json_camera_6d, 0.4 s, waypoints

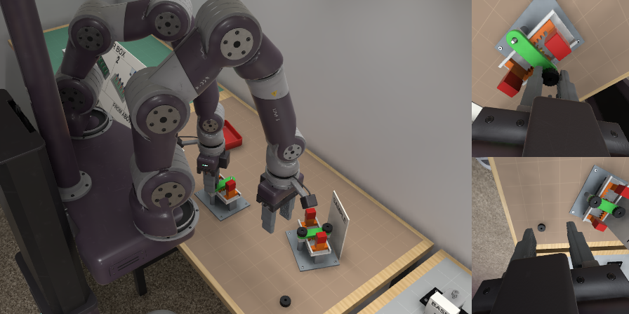R 92 139 1095, -2 76 65, 72 -44 54, 47. L -66 73 1336, -2 76 65, -27 62 -74, 25. Base. Camera 1001, 1 -76 -65
{"right": {"position": [0.092, 0.139, 1.095], "rotation": [-0.697, -0.476, 0.536, 0.717, -0.442, 0.540], "gripper": 0.047}, "left": {"position": [-0.066, 0.073, 1.336], "rotation": [0.962, 0.194, -0.191, -0.271, 0.620, -0.736], "gripper": 0.025}, "base": [0.000, 0.000, 0.000]}

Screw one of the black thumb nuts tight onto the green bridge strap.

{"right": {"position": [0.092, 0.139, 1.095], "rotation": [-0.697, -0.476, 0.536, 0.717, -0.442, 0.540], "gripper": 0.047}, "left": {"position": [-0.065, 0.074, 1.336], "rotation": [0.431, 0.592, -0.681, -0.902, 0.266, -0.340], "gripper": 0.000}, "base": [0.000, 0.000, 0.000]}
